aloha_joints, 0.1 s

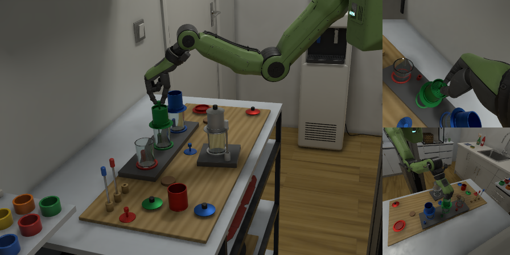R joints 36 6 83 -81 9, 660 -219 195, 1 0 -100, 98 -18 1, 0, tips 15 36 125, 16 58 126, 7 44 67, -10 41 59. Torso joints 845. Base. Camera 673 1111 709, -7 -90 -42, -99 11 -6
[0.621, 0.111, 1.444, -1.422, 0.151, 0.01, 0.015, 0.036, 0.125, 0.016, 0.058, 0.126, 0.007, 0.044, 0.067, -0.010, 0.041, 0.059, 0.845, 0.000, 0.000, 0.000]

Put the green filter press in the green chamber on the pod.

[0.608, 0.111, 1.426, -1.390, 0.153, 0.00, 0.016, 0.043, 0.123, 0.017, 0.051, 0.124, 0.007, 0.044, 0.067, -0.010, 0.041, 0.059, 0.845, 0.000, 0.000, 0.000]
